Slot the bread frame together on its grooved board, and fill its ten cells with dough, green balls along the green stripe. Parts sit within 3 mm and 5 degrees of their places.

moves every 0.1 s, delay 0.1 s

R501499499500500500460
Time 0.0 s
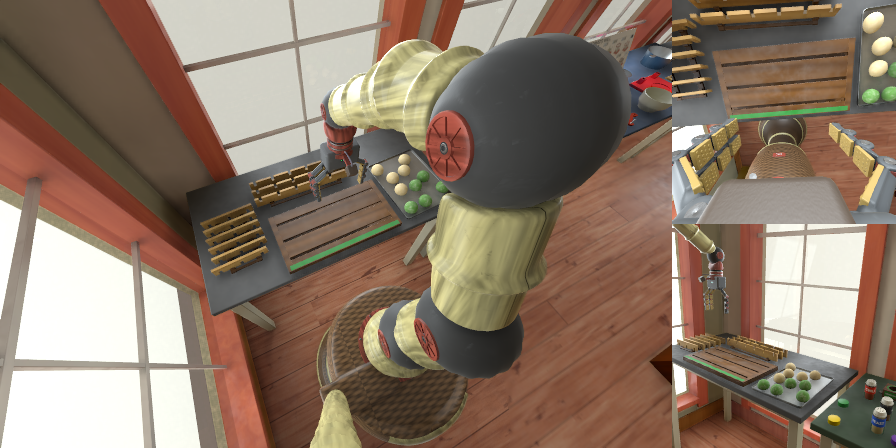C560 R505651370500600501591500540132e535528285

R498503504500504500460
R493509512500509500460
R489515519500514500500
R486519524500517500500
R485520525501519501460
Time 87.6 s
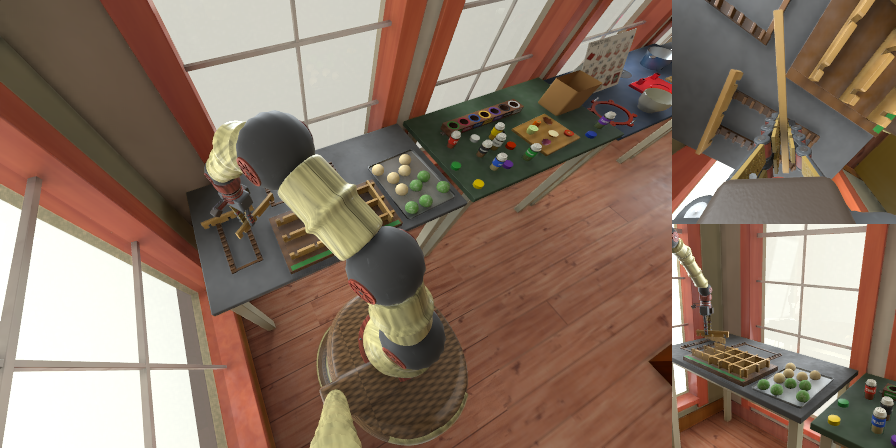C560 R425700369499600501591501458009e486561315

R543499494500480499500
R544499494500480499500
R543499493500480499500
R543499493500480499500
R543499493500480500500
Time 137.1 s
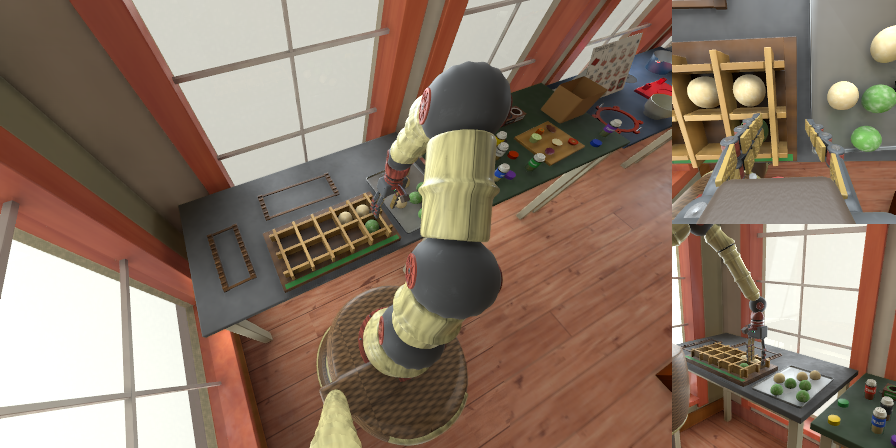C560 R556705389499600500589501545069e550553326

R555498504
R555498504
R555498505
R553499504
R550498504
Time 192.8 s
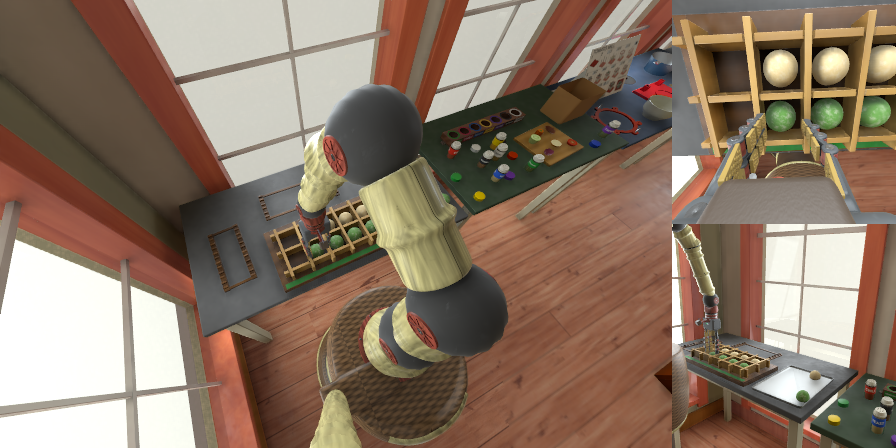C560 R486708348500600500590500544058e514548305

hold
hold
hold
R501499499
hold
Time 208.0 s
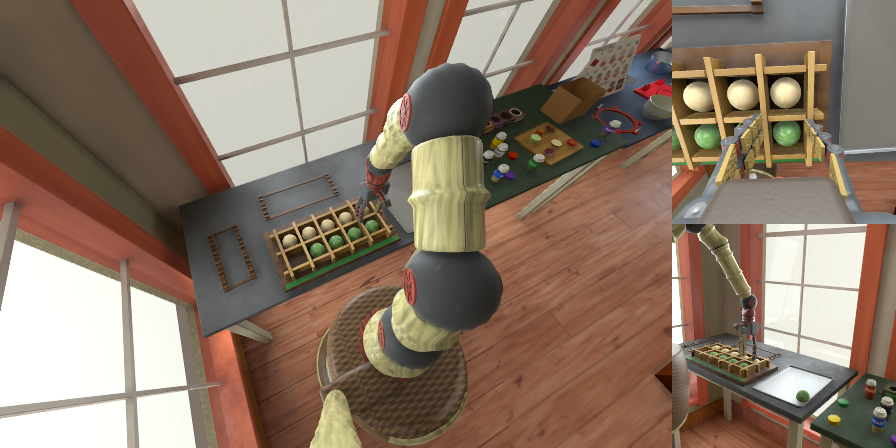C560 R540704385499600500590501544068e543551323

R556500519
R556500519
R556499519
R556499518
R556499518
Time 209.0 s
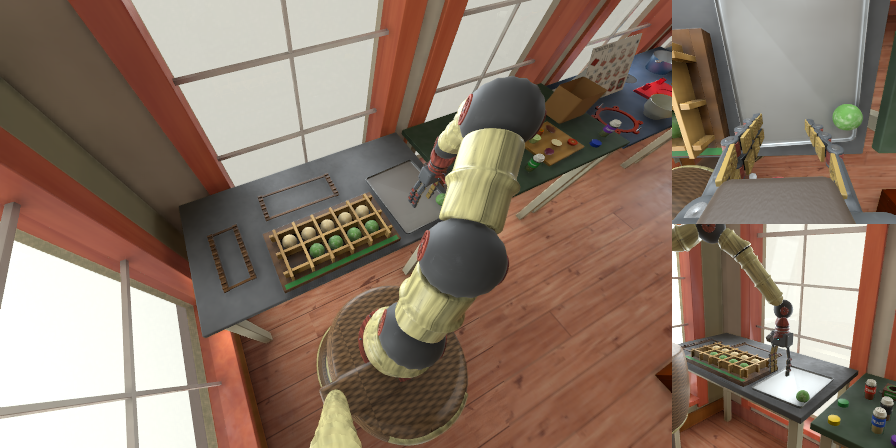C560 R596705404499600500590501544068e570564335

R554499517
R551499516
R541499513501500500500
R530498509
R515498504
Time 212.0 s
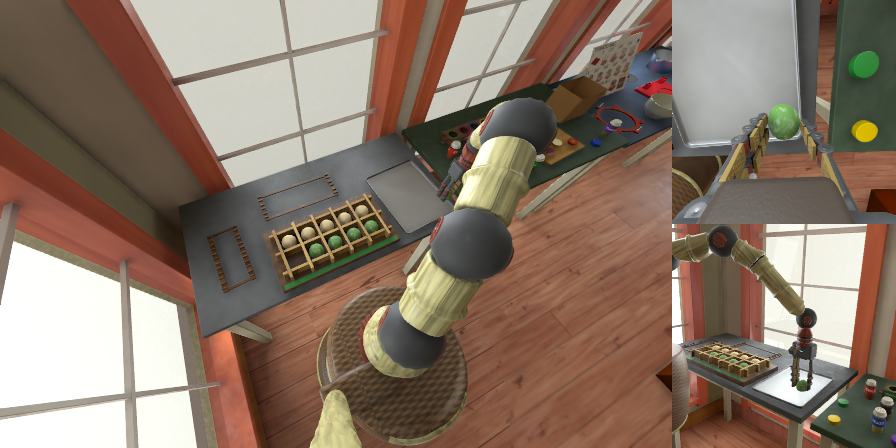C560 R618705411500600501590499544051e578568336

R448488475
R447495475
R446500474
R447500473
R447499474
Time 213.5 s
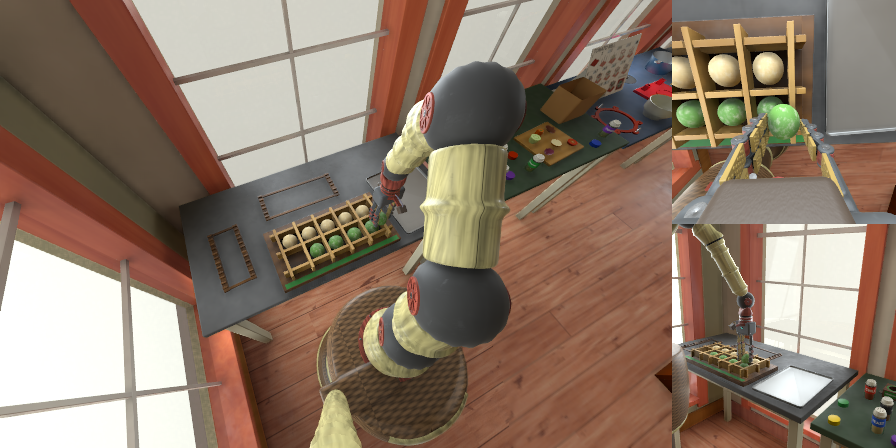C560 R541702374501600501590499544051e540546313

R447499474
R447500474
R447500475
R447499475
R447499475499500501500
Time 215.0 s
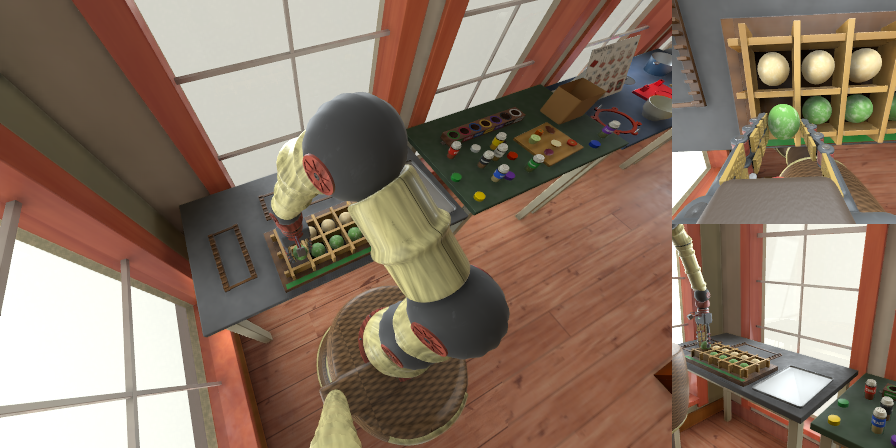C560 R469703339501600501590499544051e509546298

hold
hold
hold
hold
R500498500
R500499500
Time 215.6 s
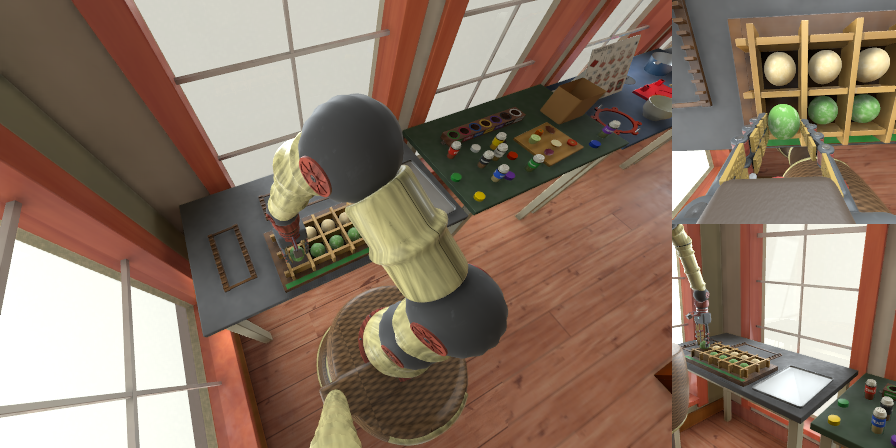C560 R468703339500600500590500544051e508546298

hold
hold
hold
R501503499
R501508499
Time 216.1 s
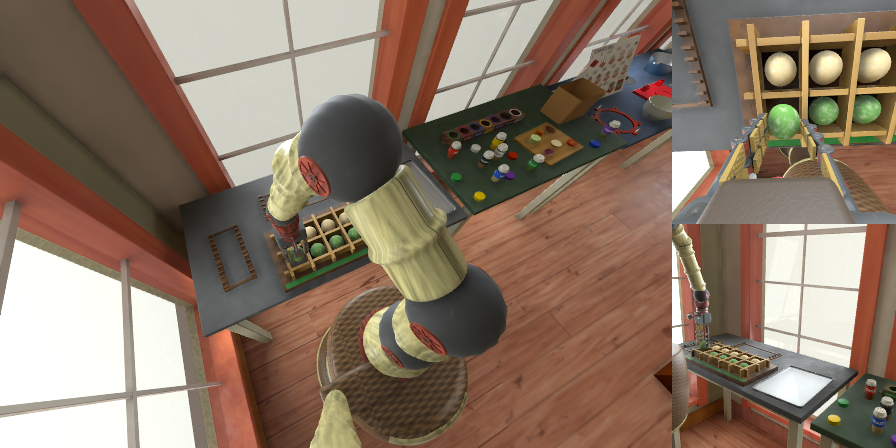C560 R468704339500600500590500544051e508546299

R501511500
R501510500500500500507
R501506499
hold
R501498499501500501500
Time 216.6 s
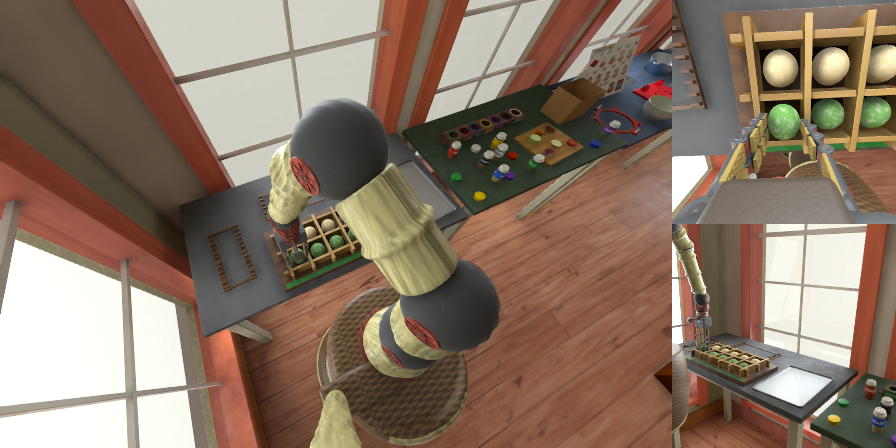C560 R468708339500600500590500544051e505549301

hold
hold
hold
hold
R502499500500500500472
hold
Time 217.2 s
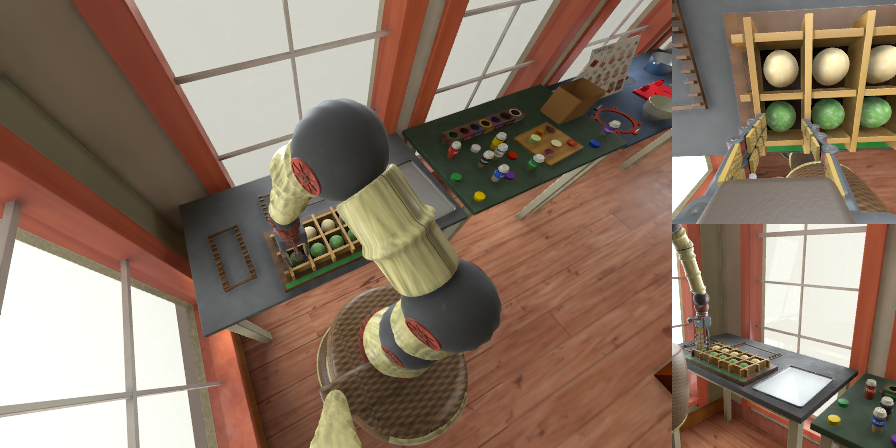C560 R468708339500600501590500544058e506549301

hold
R501498499
hold
hold
hold
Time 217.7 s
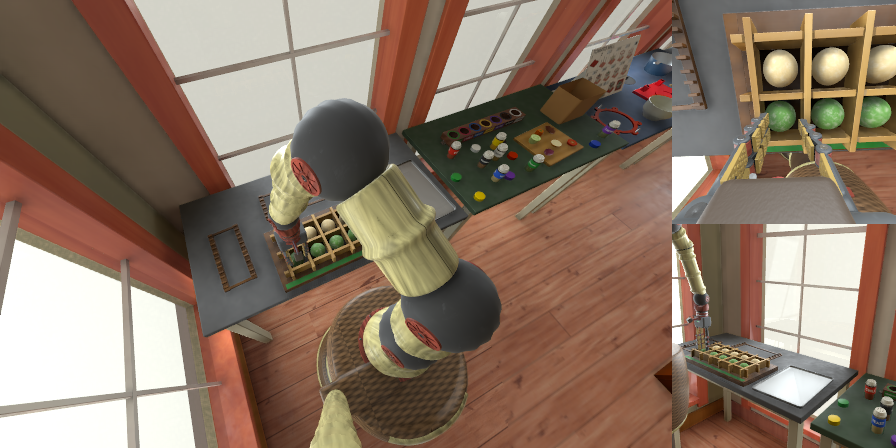C560 R468708339500600501590500544039e506549301

hold
R499499501
R495501502
R493502503
R496503501
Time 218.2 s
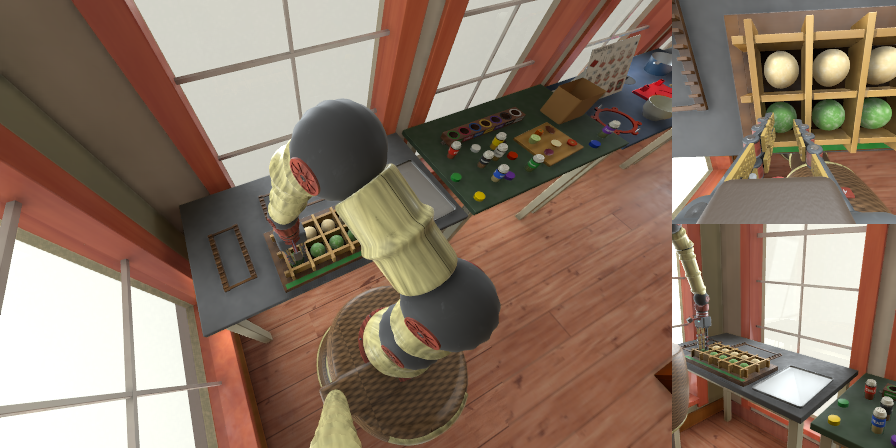C560 R466709339500600501590500544030e504550302

R501502502
R507500502
R508495503500500500528
R505488501
R501485501
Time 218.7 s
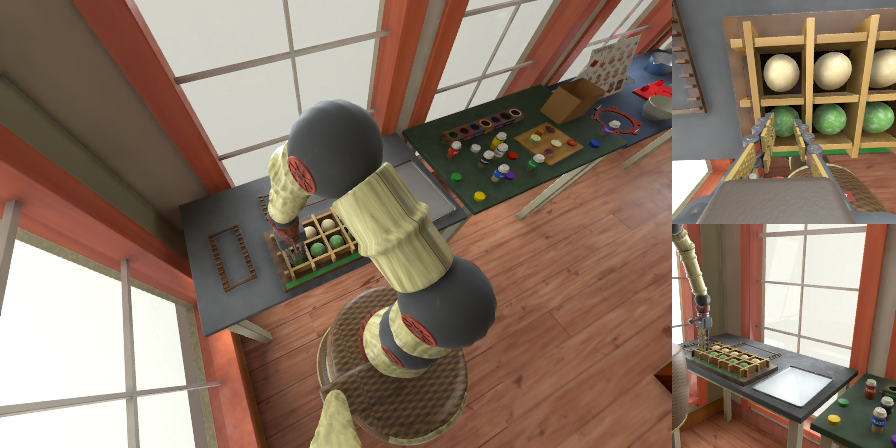C560 R467709341500600501590500544030e505549302

R501490499
hold
hold
hold
R501498500
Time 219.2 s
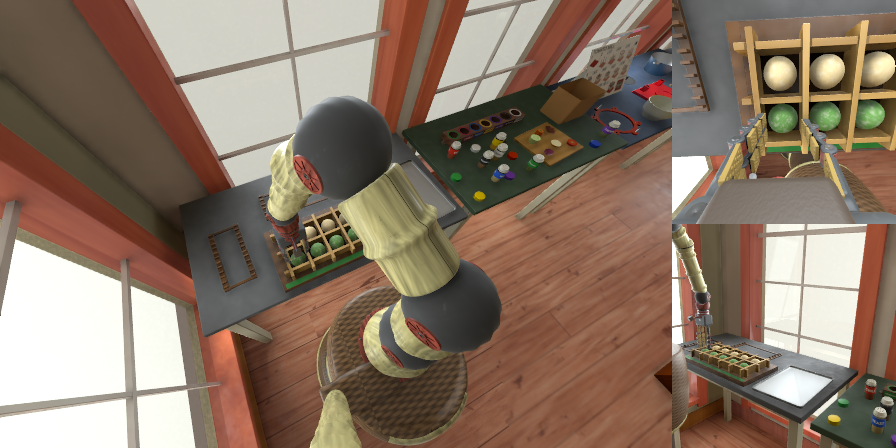C560 R467706341500600501590500544058e506548301

hold
hold
R504485500
R508471500500500500540
R520459502500500501540
R534457502500500500540
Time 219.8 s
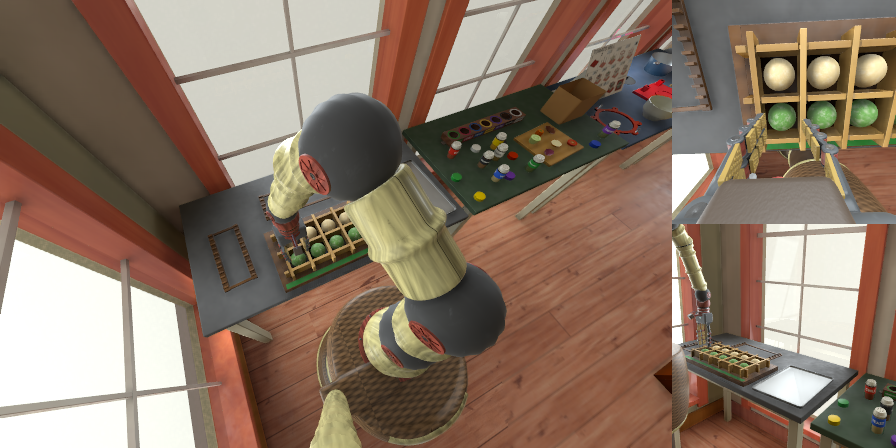C560 R469699341500600501590500544058e513543296

R541456504500500500540
R540459504500500500540
R533467503499500499540
R524476502499500499540
R512487502500500499540
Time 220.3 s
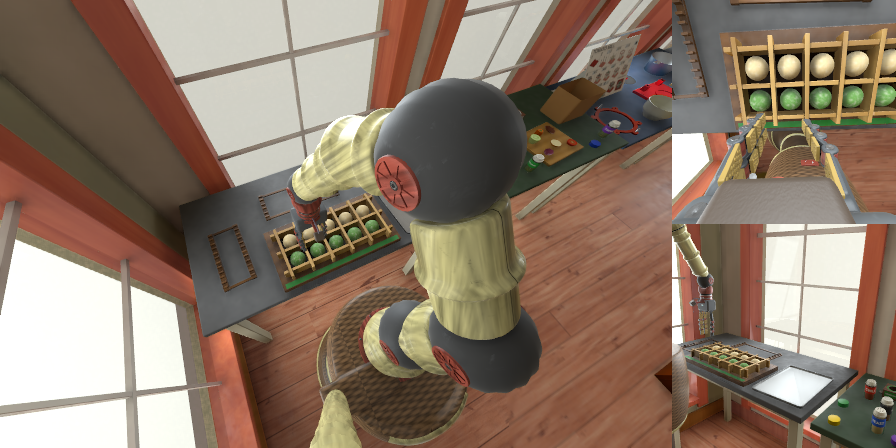C560 R486680343499600501590501544058e528534284

R505495501500500499540
R502499499500500499537
hold
hold
hold
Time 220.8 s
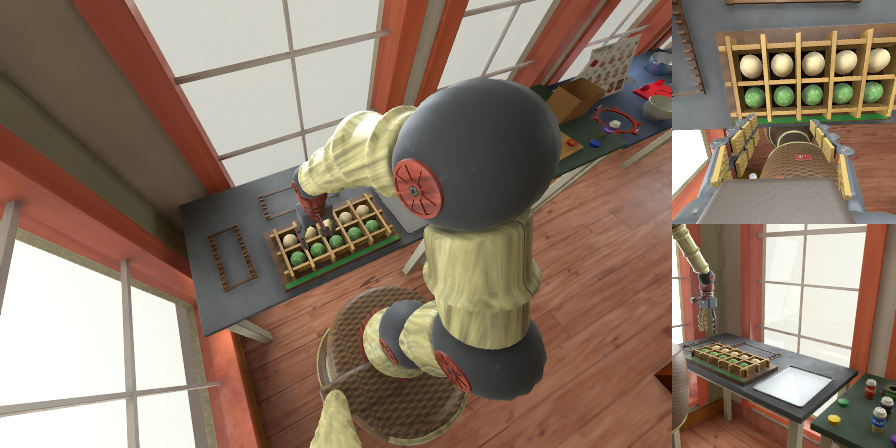C560 R488679343500600501590500544092e529533283

hold
R501499500
hold
hold
hold
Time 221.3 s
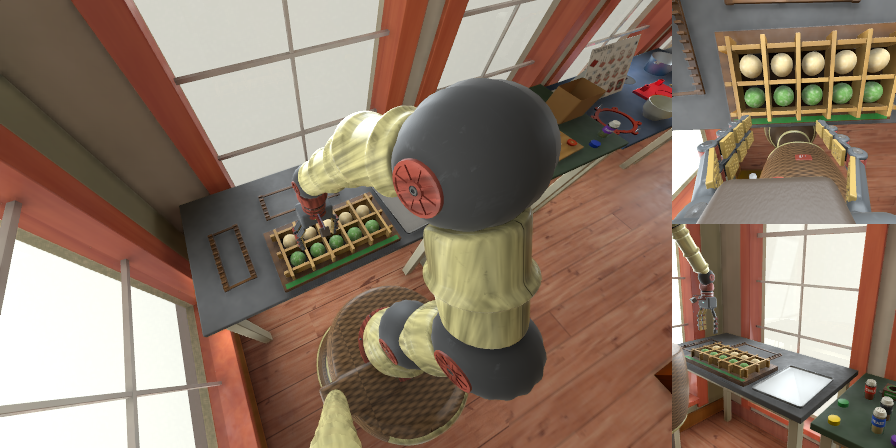C560 R488679343500600501590500544100e529534284

hold
hold
R502498499
hold
hold
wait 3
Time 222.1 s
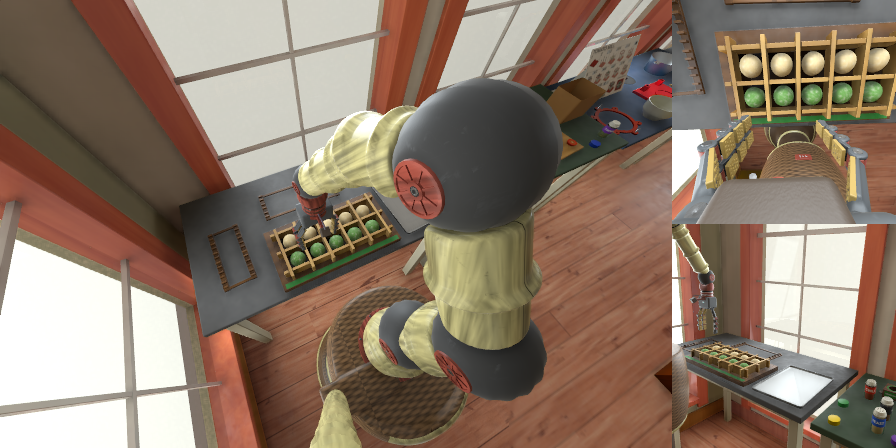C560 R488678343500600501590500544100e529533283

hold
hold
hold
hold
hold
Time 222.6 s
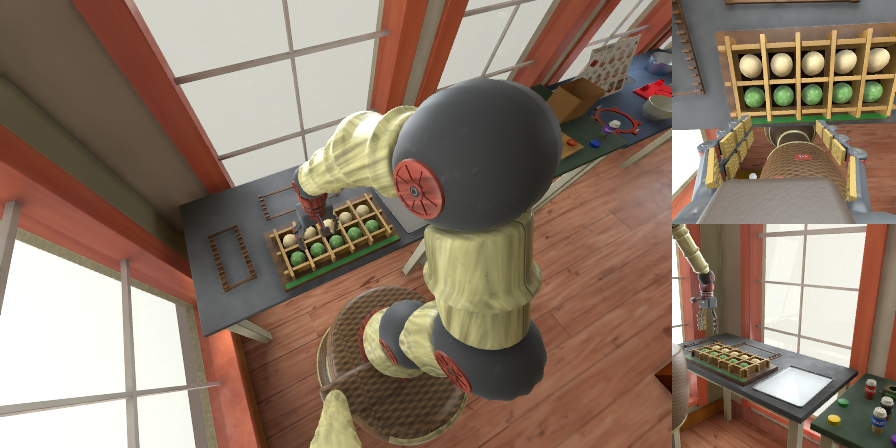C560 R488678343500600501590500544100e529533283

done
